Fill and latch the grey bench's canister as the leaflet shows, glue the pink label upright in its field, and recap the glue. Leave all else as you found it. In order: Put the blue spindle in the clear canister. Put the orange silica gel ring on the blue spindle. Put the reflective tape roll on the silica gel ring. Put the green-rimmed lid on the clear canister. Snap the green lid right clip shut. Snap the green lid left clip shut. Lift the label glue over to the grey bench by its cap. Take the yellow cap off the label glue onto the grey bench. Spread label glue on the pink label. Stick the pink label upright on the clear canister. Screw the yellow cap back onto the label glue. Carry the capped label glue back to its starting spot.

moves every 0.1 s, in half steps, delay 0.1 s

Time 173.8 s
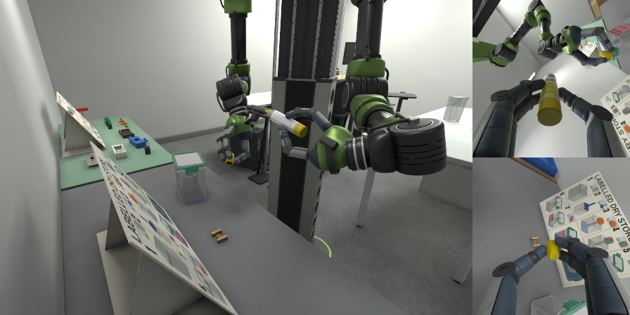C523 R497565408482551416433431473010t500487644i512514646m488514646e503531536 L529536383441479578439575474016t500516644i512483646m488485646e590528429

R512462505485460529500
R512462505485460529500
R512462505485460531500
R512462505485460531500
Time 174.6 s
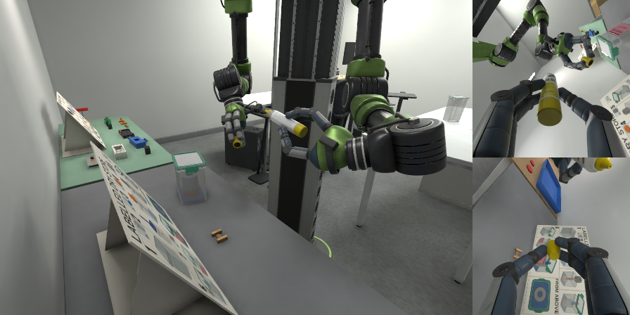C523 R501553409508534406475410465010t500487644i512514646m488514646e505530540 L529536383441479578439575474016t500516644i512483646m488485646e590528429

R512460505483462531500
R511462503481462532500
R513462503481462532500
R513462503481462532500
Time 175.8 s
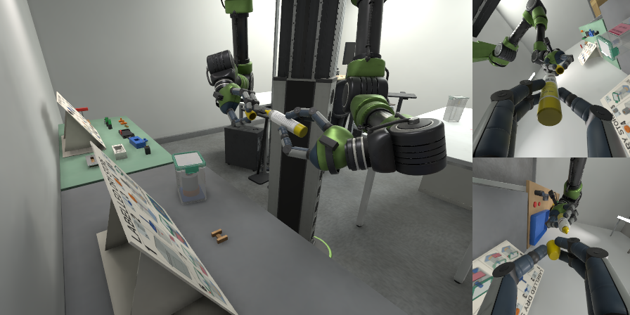C523 R509535408550521416538407499010t500487644i512514646m488514646e506531536 L529536383441479578439575474016t500516644i512483646m488485646e590528429

R518470489480472528500
R513480493486480518500
R507488496492490510500
hold
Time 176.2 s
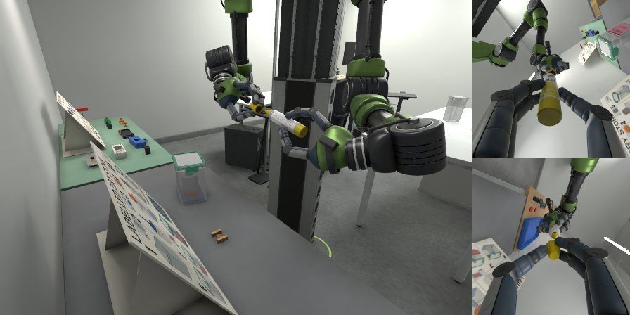C523 R511531406557520421548413512010t500487644i512514646m488514646e505531533 L529537383441479578439575474016t500516644i512483646m488485646e590528429

hold
hold
R502496501499496502500
R506492499494494508500
R506492499483490523500t500517492i500483492m500482492
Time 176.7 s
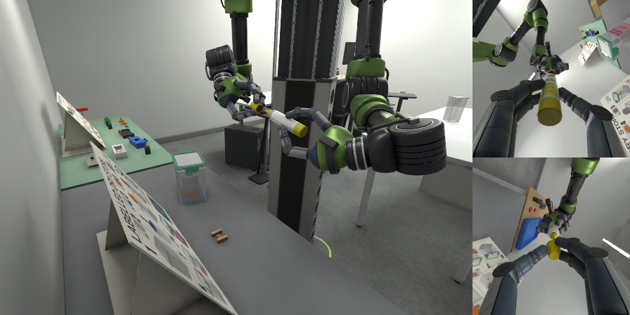C523 R512531406558521421549414514010t500487644i512514646m488514646e505532532 L529536384441479578439575474016t500516644i512483646m488485646e590528429

R504494499471486538500
R502498501455482559500
R500498502442480573500
R501500504434478583500
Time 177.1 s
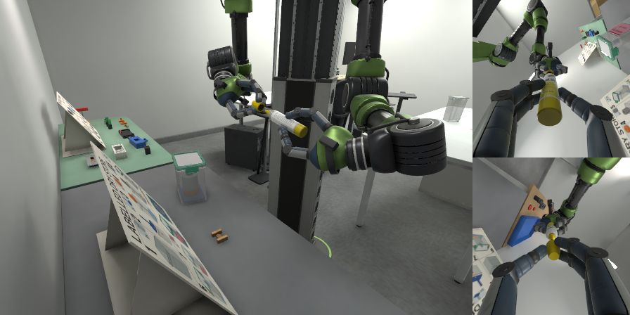C523 R512530405560521423561426527010t500487644i512513645m488514646e505531535 L529537383441479578439575474016t500516644i512483646m488485646e590528429

R499500504431478586500
R499500504438480580500
R499498502447484567500
R499498502464490544500
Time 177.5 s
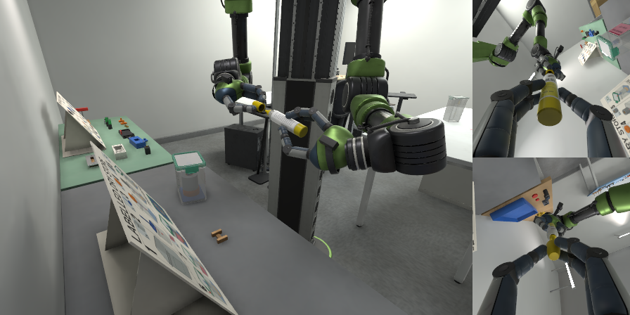C523 R512530405560521423579474555010t500487644i512513645m488514646e505529542 L529536384441479578439575474016t500516644i512483646m488485646e590528429

R500498502477494524500
R499500502490498511500
hold
hold
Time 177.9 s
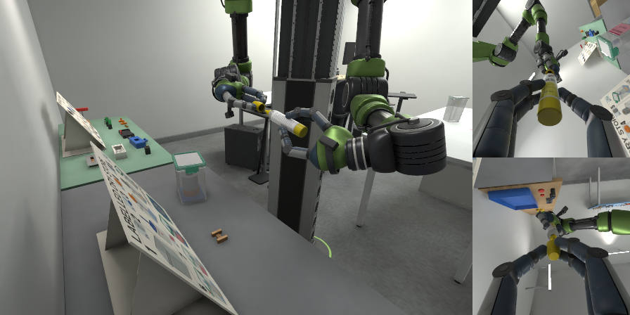C523 R512530405560521423579499561010t500487644i512513645m488514646e505529544 L529537383441479578439575474016t500516644i512483646m488485646e590528429

hold
R504502501498504499500
R510504499498506499500
R516506496498508499500
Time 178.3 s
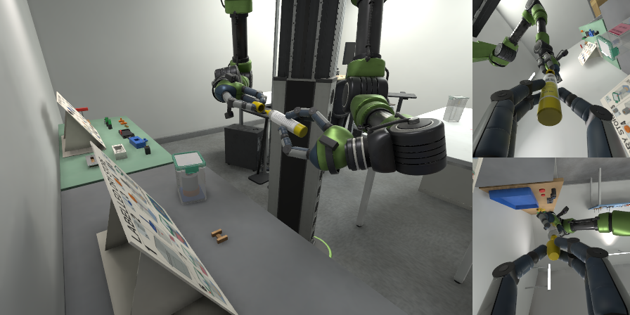C523 R513531405558520421580500560010t500487644i512513645m488514646e505528545 L529536383441479578439575474016t500516644i512483646m488485646e590528429

R519506493496506499500
R519506487
R520504482498502500500
R518504481
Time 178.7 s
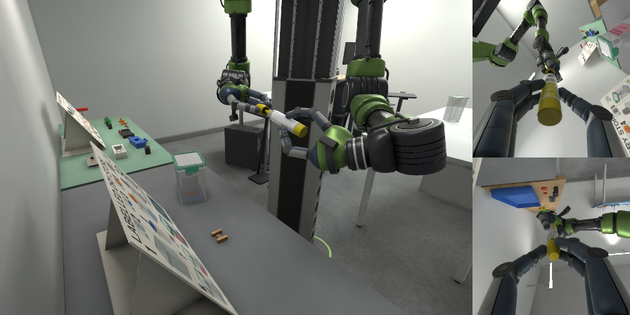C523 R515531404556519420582501558010t500487644i512513645m488514646e503528545 L529536384441479578439575474016t500516644i512483646m488485646e590528429

R514504484
R511502487
R510502489
hold
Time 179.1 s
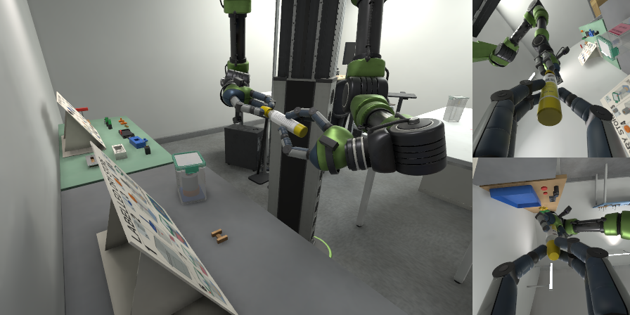C523 R517532400556519419582501557010t500487644i512513645m488514646e502529542 L529537383441479578439575474016t500516644i512483646m488485646e590528429

hold
R502500500
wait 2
R500498502
Li500517494m500516493
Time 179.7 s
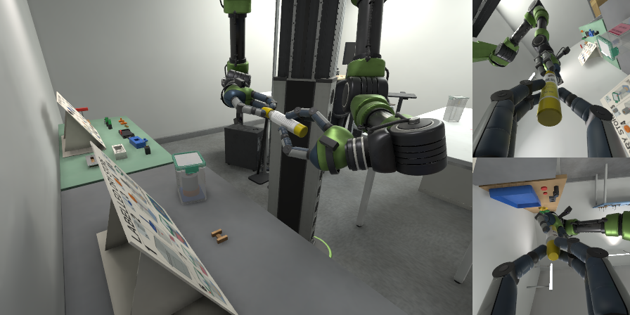C523 R518532400556519420582501557010t500487644i512513645m488514646e501530541 L529537383441479578439575474016t500516644i512483646m488485646e590528429

hold
R500500502508504490500t500515494i500486494m500484493 L499498504499498502500t500483493i500515495m500514494
R500500502521508470500t500513495i500488495m500485493 L499498504494498510500t500485494i500514495m500513495
R500500502541514442500t500512496i500489496m500486494 L499498502488496518500t500486494i500513495m500512495
R502502501557518417500m500487495 L500498502484494525500t500487495i500512496m500511495
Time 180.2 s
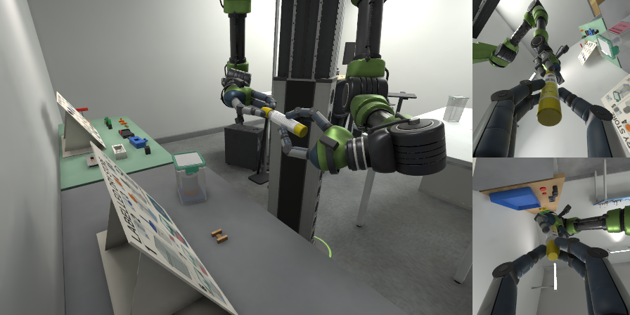C523 R518532400556519419583490555010t500486644i512513645m488514645e501530541 L529536383441479578437573472016t500517644i512483646m488485646e590528429

R502502501569522400500t500512495i500490496m500488495 L500498502479492530500
R505502503576524392500 L500498502477492533500t500488496m500510496
R505500503579524389500t500512495i500491496 L499498504477492533500i500511496
R505500505579524389500i500491497m500489496 L499498504477492533500
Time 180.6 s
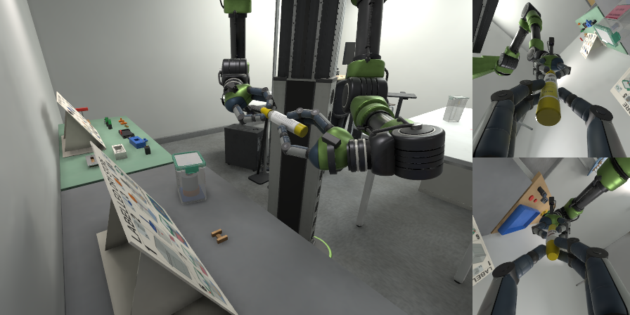C523 R518533400556518419562426527010t500486645i512513645m488514645e502531533 L529536383442478578427556461016t500517644i512483646m488485646e591528431

R505500505579524389500 L499498504477492533500t500489496
R505500505579522389500 L499498502476492535500
R505498503581522387500 L499498502476492535500
R505498503581522387500 L499496502478492535500
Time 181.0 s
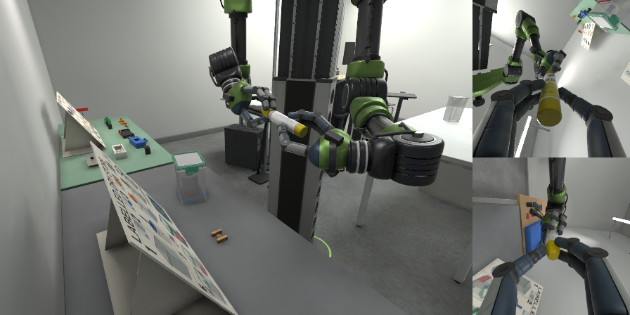C523 R519533400556517419507402484011t500486645i512513646m488514646e503533524 L529536383442477579420536452016t500517644i512483646m488485646e591529432

R502498501581522387500 L499496504477492533500
R503496503579524387500 L499496504477492533500
R503496503579524387500 L499498504475492533500
R503496503579524387500 L499498504478492535500
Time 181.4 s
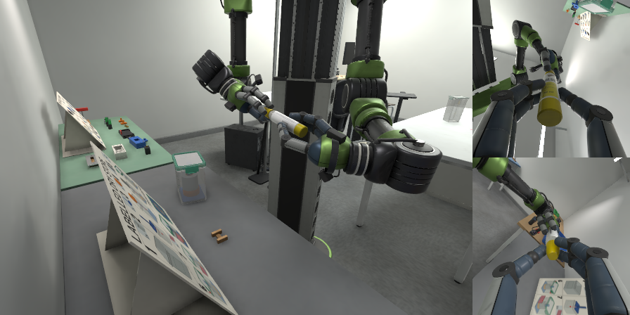C523 R519533400555517419454425453011t500486645i512513646m488514646e502533518 L529536383443477579418517446016t500517644i512483646m488485646e591529432

R502496501579524387500 L499498504478492535500
R502496500579524387500 L499496502477492533500
R500496500579524387500t500511496 L500496502477492533500
R500498500578524385500 L500496502475492533500
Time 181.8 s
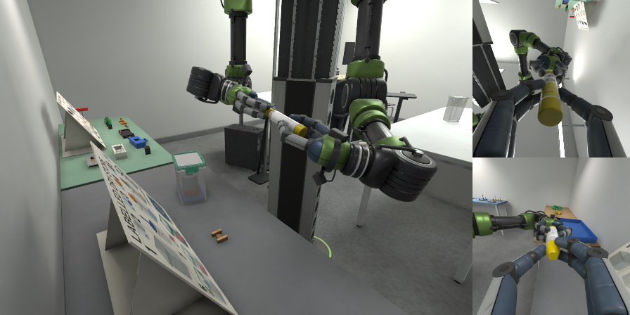C523 R519532400555518418417499444011t500486645i512513646m488514646e502533517 L529536383444476580419492441016t500517644i512483646m488485646e591529431

R500498500576524386500 L501498504476492535500
R500498500576526386500 L499498504476492535500
R500498500579526387500 L499498504478492535500
R498498500579526387500 L499496504477492533500
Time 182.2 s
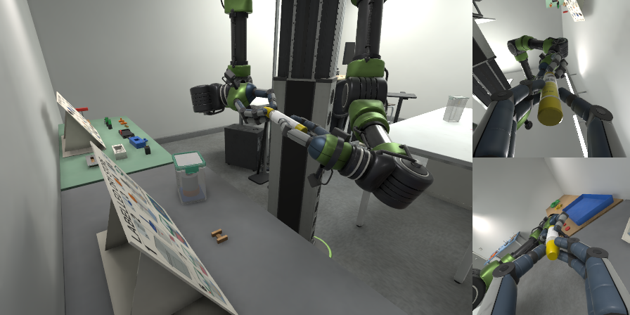C523 R519532400555518418433567469011t500486645i512513646m488514646e503533522 L529536383445476580426470440016t500517644i512483646m488485646e590528429

R498500500578526385500 L499496504477492533500
R498502499578528385500 L499496504477492533500
R498502499574526392500 L499498502477494533500
R498502500568524402500 L499498504480494528500
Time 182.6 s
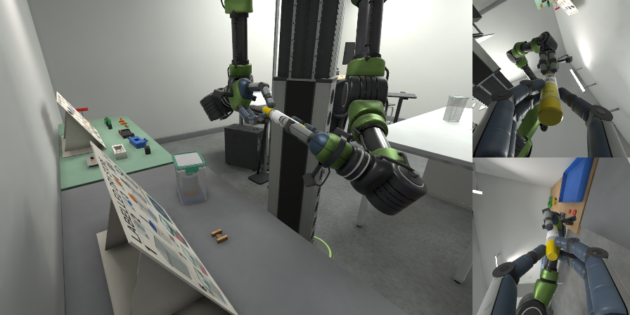C523 R519531399555519419485598512011t500486645i512513645m488514646e505532531 L529536383446476581436450442016t500517644i512483646m488485645e589527427

R498502500551518425500 L499498504485496522500
R500502502532512455500
R500502502
Lm500508497
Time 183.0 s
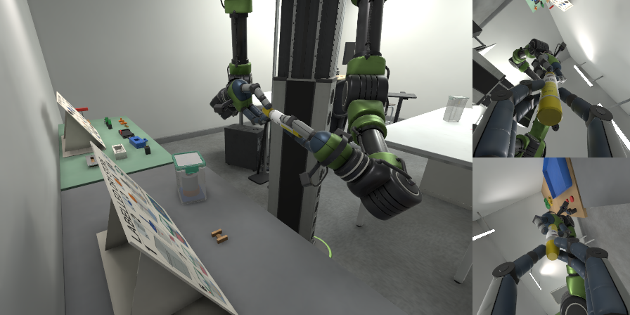C523 R519532399555519419517593533011t500485645i512513645m488514646e504531535 L529536383447476581442441445016t500517644i512482646m488485645e588526425

L501498504498500500500
hold
hold
Rt500514494i500490496m500487494 Lt500492497i500509497m500506498
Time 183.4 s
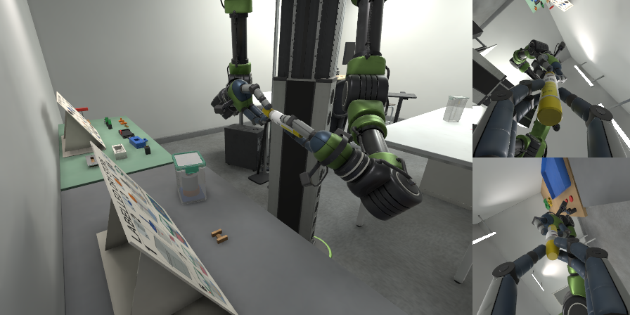C523 R519532399555519419518592534011t500485645i512513645m488514646e504531536 L529536383447477582442440445016t500517644i512482646m488485645e588526425

Rt500518492i500488495m500484493 L499498502t500497499i500503499m500502499
Ri500487495 Lt500501500i500499500m500499500
Rt500519491i500486494m500483492 Lt500502500i500498500m500498500
Lt500503500i500498500m500496500
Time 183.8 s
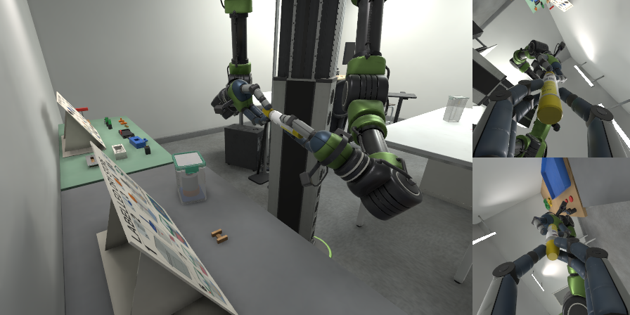C523 R519532399555519419518592534010t500486645i512513645m488513645e504531536 L529536383447477582442440445019t500518644i512479646m488485645e588526425

Lt500504500i500497500m500495500
Lt500509501i500491500m500489501
Lt500509501i500491500m500490501
Li500495500m500492501
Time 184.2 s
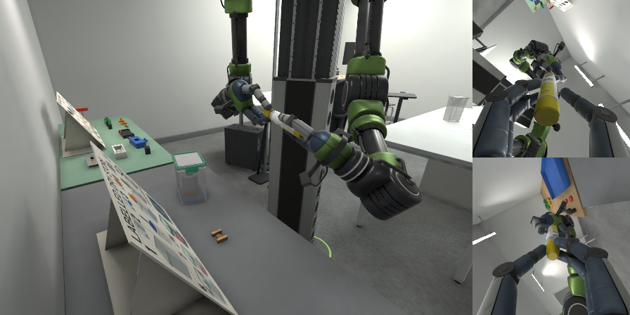C523 R519532399555519419519592534010t500486644i512513645m488513645e504531536 L529536383447477582442440445035t500526645i512472646m488475646e588526425

Lt500504500
R497498503 L502500501t500502500
R485502508503506497500 L512504489
R469508514507514496500 L522508472m500499500
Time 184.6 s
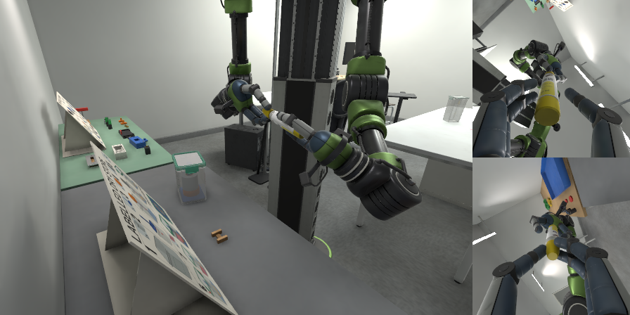C523 R518532399554519418519592534010t500486644i512513645m488513645e504531536 L530536383447477582442440445041t500530645i512471646m488472646e588526425

R449516525515526492500 L535512450
R430522532518534491500 L542514440
R417526538522540490500 L541512442
R409528540525542492500 L535504452500500498500
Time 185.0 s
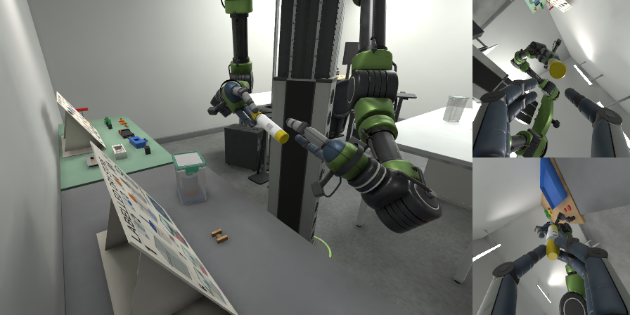C523 R510535402544524414527588538010t500486644i512513645m488513645e506530541 L534538375447476581442440445042t500530645i512471646m488471646e588523417

R405526541525544492500 L523480467
R404526543527544491500 L514452482
R404526543526544489500 L505416495
R402526544526544489500 L501392504
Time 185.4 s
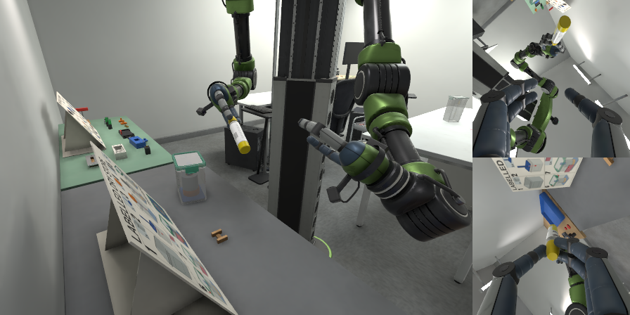C523 R495539408525534410541581542010t500486644i512513645m488513645e510527549 L538535370447477581442440445042t500530645i512471646m488471646e589518410

R399524542527544491500 L498386509500500502500
R399526540529544491500 L496394509
R398524536529542491500 L496416509
R396524537529542491500 L498438507
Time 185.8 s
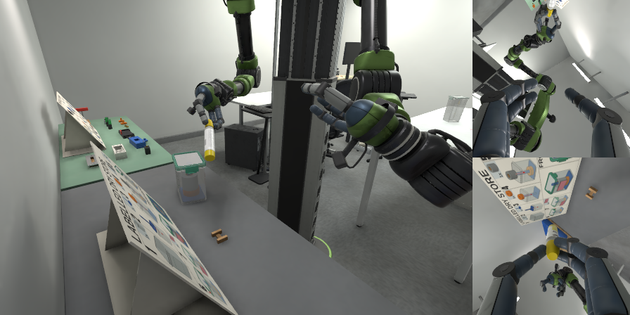C523 R477545416504549413557571542010t500486644i512513645m488513645e515525552 L538516370447478582442440445042t500530645i512471646m488471646e590523418

R396522537529542491500 L500462506
R393522535531542490500
R393522533531542490500
R391522532532542490500
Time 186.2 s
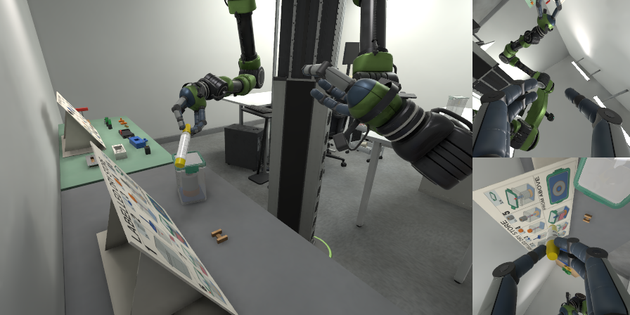C523 R460549421489562422570560538010t500486644i512513645m488513645e518526548 L538512371447477581442440445042t500530645i512471646m488471646e590524420

R388526529532540488500
R386526523532540488500
R383530517531540486500
R379532512531538486500
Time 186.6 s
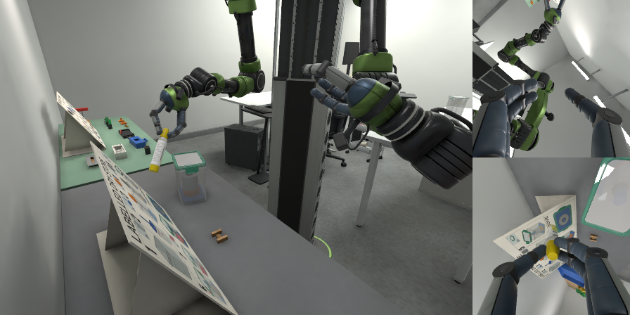C523 R445553425480574436580550533010t500486644i512513645m488513645e517528541 L538512371447477581442440445042t500530645i512471646m488471646e590524420

R374534507531538484500
R369538502532536481500
R365540497532536479500
R360540494531536478500
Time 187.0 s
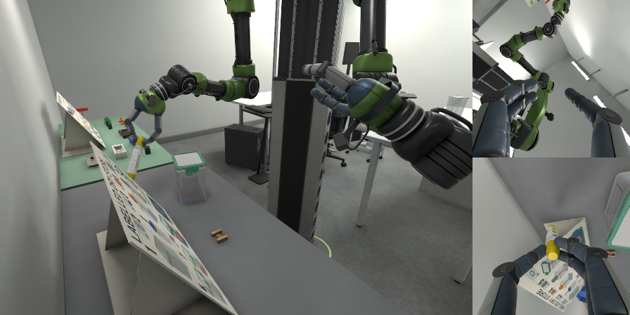C523 R422561426477587456591535521010t500486644i512513645m488513645e505533520 L538512371447477581442440445042t500530645i512471646m488471646e590524420

R360540494531536478500
R358538495529536476500
R359538497529534476500
R357536499529534476500
